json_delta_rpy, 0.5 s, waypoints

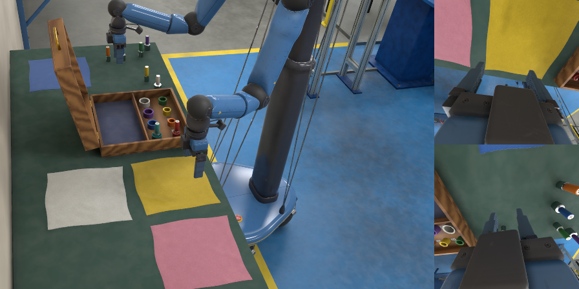R 564 -296 108, 0 1 -100, 0 -100 -1, 43. L 466 435 132, 0 0 -100, 0 -100 0, 94. Base. Camera 893 1482 1162, -33 -69 -64, -93 34 11

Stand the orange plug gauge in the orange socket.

{"right": {"position": {"x": 14.1, "y": -116.1, "z": -1.1}, "rotation": {"roll": -0.4, "pitch": -0.1, "yaw": 0.0}}, "base": {"forward": 0.0, "left": 0.2, "turn_left": 0.0}}
